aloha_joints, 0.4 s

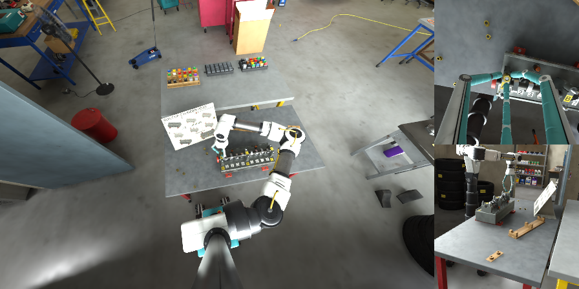R joints 87 48 -92 108 -94 86 -9, 452 -142 185, 0 0 -100, -34 -94 0, 24, tips 0 -18 200, 16 9 200, -16 9 199. Torso joints 433. Base. Camera 44 -23 1138, 45 -10 -89, -23 -97 0
[1.514, 0.830, -1.604, 1.887, -1.641, 1.507, -0.162, 0.13, 0.000, -0.018, 0.200, 0.016, 0.009, 0.200, -0.016, 0.009, 0.199, 0.433, 0.000, 0.000, 0.000]

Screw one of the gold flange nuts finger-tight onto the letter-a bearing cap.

[1.545, 0.828, -1.640, 1.886, -1.625, 1.490, -1.266, 0.13, 0.000, -0.018, 0.199, 0.016, 0.009, 0.200, -0.016, 0.009, 0.199, 0.431, 0.000, 0.000, 0.000]
